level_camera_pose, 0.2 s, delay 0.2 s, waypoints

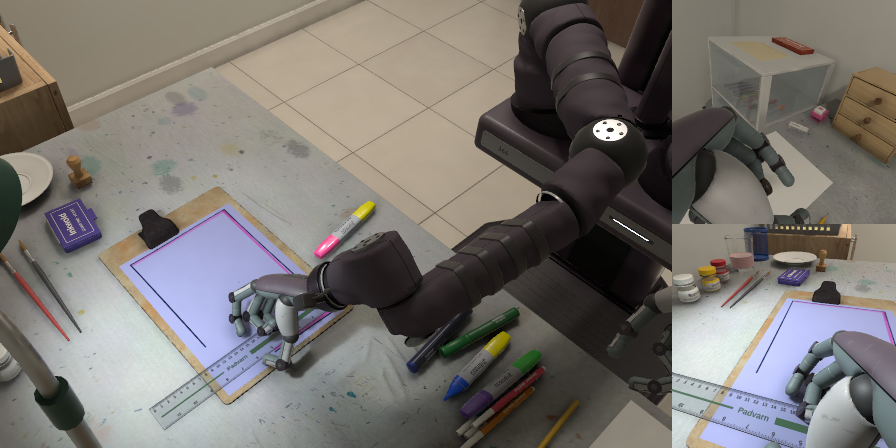R -117 778 469, -42 82 -39, -66 1 75, 28, tips 15 11 122, 16 73 122, 7 35 80, -9 33 70, -22 32 62. L 318 601 348, -68 71 -20, -28 0 96, 11, tips 16 -22 140, 15 -62 141, 6 -35 80, -9 -32 70, -22 -32 62. Camera 1523, 0 74 68, 100 0 0
R471694367458582461434501575028t500500500i500500500m500500500r500500500l500500500 L579650337432571480472500596011t500500500i500500500m500500500r500500500l500500500

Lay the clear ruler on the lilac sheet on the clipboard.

R471695367458582461433501575027t500502500i500498500m500500499l500500499 L580650337432571480471500596011i500501500r500500499
